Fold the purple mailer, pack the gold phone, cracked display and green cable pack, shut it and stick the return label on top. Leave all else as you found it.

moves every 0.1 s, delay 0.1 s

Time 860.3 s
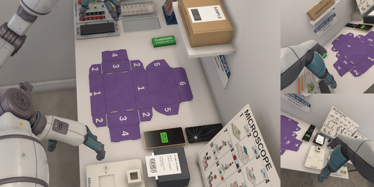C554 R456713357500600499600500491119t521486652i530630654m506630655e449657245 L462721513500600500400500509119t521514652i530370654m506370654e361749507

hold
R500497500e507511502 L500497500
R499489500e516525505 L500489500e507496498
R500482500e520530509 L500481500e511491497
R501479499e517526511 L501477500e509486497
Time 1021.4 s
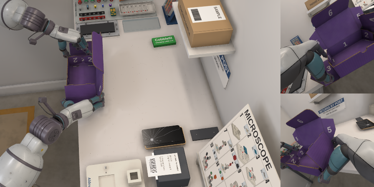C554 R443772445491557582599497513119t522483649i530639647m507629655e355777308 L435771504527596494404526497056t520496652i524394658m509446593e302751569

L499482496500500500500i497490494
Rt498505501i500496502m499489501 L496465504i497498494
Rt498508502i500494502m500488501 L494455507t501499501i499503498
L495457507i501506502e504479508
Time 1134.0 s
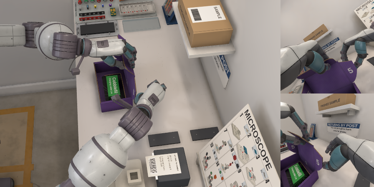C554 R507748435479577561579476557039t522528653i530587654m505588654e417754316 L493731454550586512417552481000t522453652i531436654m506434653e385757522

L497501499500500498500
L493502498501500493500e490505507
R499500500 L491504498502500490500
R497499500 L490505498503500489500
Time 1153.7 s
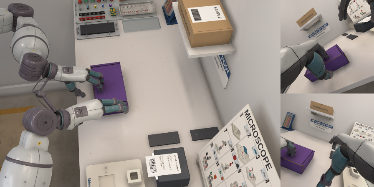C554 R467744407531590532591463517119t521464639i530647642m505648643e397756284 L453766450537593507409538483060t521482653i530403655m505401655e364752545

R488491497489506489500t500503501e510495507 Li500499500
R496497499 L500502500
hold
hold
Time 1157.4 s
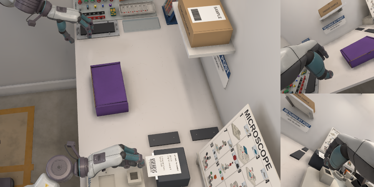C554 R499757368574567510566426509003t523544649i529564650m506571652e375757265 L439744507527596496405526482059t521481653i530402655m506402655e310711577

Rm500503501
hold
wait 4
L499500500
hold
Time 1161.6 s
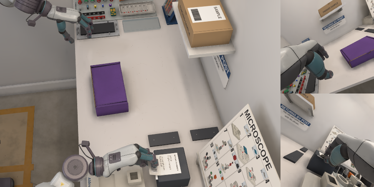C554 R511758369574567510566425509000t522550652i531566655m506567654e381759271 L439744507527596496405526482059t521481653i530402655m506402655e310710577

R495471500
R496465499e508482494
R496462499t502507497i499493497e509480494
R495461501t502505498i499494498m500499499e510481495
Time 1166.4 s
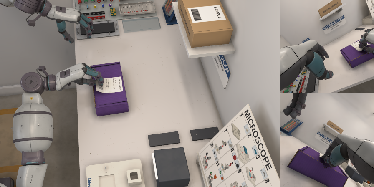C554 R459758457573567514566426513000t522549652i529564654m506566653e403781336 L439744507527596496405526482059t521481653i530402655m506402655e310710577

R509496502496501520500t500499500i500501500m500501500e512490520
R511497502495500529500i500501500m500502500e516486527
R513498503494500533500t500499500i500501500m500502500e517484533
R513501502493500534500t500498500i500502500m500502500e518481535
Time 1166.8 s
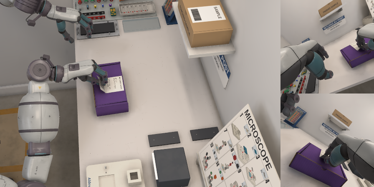C554 R462758458547588509586452516000t521549652i530566655m506567654e407777343 L438744507527596496405526482059t521481653i530402655m506402655e310710577

R513502503493500534500t500494500i500505499m500505500e526468526
R513506503494500535500t500488501i500514501m500509501e532456515
R512506501495500527500t501482501i500518500m500512501e526461507
R506503500498500514500t501480500i500516500m500510500e513479502
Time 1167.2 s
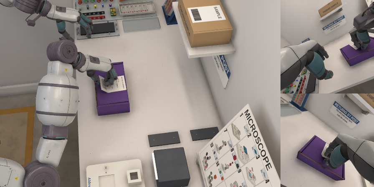C554 R465760459500600500598500519014t521540653i530574654m506574654e418764354 L438744507527596496405526482059t521481653i530402655m506402655e310710577

R501502499t500478499i500518500m500510500
Rt499476499i500522501m500514501
R499501499499501501500t499475499i500525501m500517501
R499499500499501505500t499480499i500527500m500520500e504492502
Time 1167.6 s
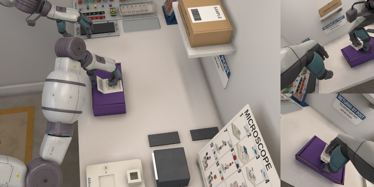C554 R465759459493600499598507519050t522518652i530589653m506587654e421759355 L438744507527596496405526482059t521481653i530402655m506402655e310710577

R499500500499500506500t499496501i500524499m500522499e506488500
R498501499t500505501i500518499m500515499e506489496
R496502499t500509502i500511500m500502501e505492493
R496502498i500505501m500496501e504493492
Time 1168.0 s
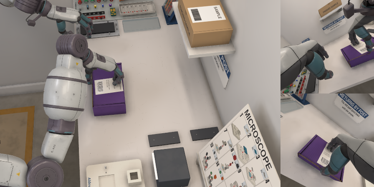C554 R463758459487599498597513519081t521510653i530613652m506609653e423755355 L438744507527596496405526482059t521481653i530402655m506402655e309710577

R496502499i500500501m500493501e504493492
R496502499500500499500t500501500i500495501e504493492
R497503499i500491501e503495494
R498502499i500489502m500499500e501497497
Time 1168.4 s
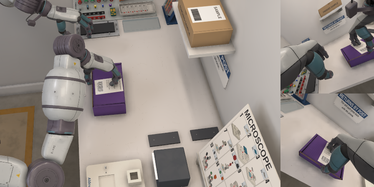C554 R462758458488599498597512519074t521514653i530615653m506603654e425752351 L439744507527596496405526482059t521481653i530402655m506402655e310710577

R496498499i500489501e502495497
R493491499i500490501e507484494
R483489497i500494500e510477489
R469493495i500498500e509476484
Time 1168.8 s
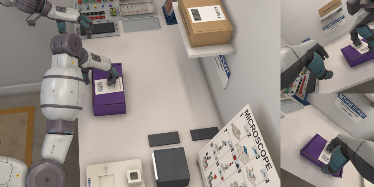C554 R459756458488599498597512519068t521514653i530602655m506602654e427748349 L439744507527596496405526482059t521481653i530402655m506402655e309710577

R469502494e507479482
R483509497e506481485
R496511499e504488490
R501507500e502495496
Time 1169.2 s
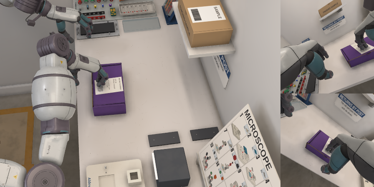C554 R449758456489599497597511519067t521514653i530601655m506602654e430739342 L438744507527596496405526482059t521481653i530402655m506402655e309710577

R503498500e503491498
R506489501e506480497
R516487503e507475499
R530493506e506481503
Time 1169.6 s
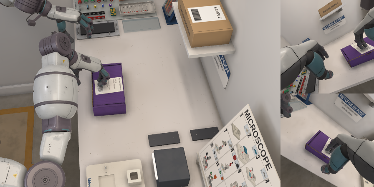C554 R451756456488599497597512519067t521514653i530601655m506602654e432734341 L439744507527596496405526482059t521481653i530402655m506402655e310710577

R539500507e503491506
R541503507e502496507
R531506505e501499505
R515510502e499504502
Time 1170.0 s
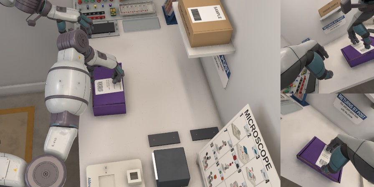C554 R467756459487599497597513519067t521514653i530601655m506602654e433728343 L439744507527596496405526482059t521481653i530402655m506402655e310710577

R503510501e498505499
hold
hold
hold
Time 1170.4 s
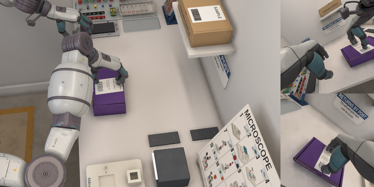C554 R469758459488599498597512519067t521514653i530602655m506602654e433729343 L438744507527596496405526482059t521481653i530402655m506402655e309710577

R500491500t500498500i500502500m500502500
R499479497500500500500t500494500i501507500m500505500
R494473483501500497500t500491500i500510500m500509500
R489476467503500494500t500489500i500511500m500510500
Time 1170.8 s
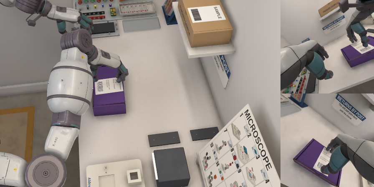C554 R469753458489599498598511519074t521511653i530606655m506605654e434728343 L439744507527596496405526482059t521481653i530402655m506402655e309710577

R486481454504501492500t500489500i500510500m500511500e493498449
R484485447504501491500e489498442
R483487445504500490500e484499439
R483487446504499490500e479501438
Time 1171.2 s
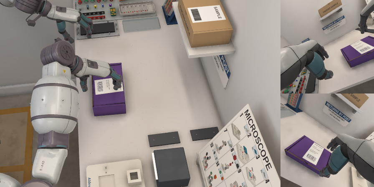C554 R463745439502600504598497518098t521499653i530617655m506617655e431726324 L439744507527596496405526482059t521481653i530402655m506402655e309710577

R483487446504500491500e475500439
R483488445504500491500e471499439
R483488445504500491500e466497438
R484489449503499491500e464496441
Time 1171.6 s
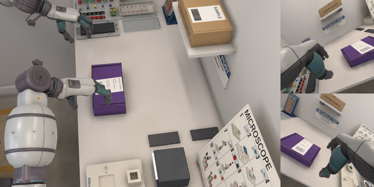C554 R456740416517598511596481518099t521498653i530617655m506618654e420726297 L439744507527596496405526482059t521481653i530402655m506402655e309710577

R490492468502499494500e475496464
Re491499487
R501501501
hold
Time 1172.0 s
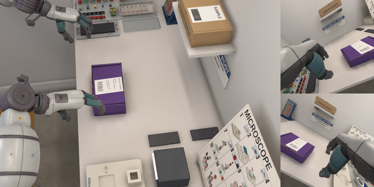C554 R453737405524596514595473519099t521498653i530617655m506618654e410725281 L438744507527596496405526482059t521481653i530402655m506402655e309710577

hold
hold
R500500499
R500500499
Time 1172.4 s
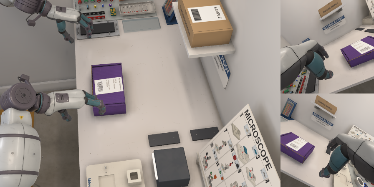C554 R453737405524596514595474519099t521498653i530617655m506618654e410725281 L438744507527596496405526482059t521481653i530402655m506402655e310710577

hold
hold
hold
hold
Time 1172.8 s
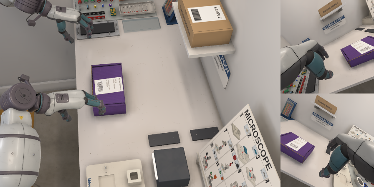C554 R453737405524596513595474519099t521498653i530617655m506618654e410725281 L439744507527596496405526482059t521481653i530402655m506402655e310710577

hold
hold
hold
hold
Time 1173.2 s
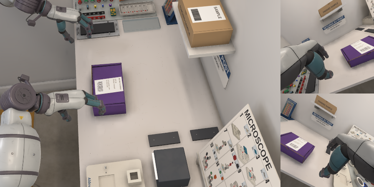C554 R453737405524596513595474519099t521498653i530617655m506618654e410725281 L439744507527596496405526482059t521481653i530402655m506402655e310710577

done
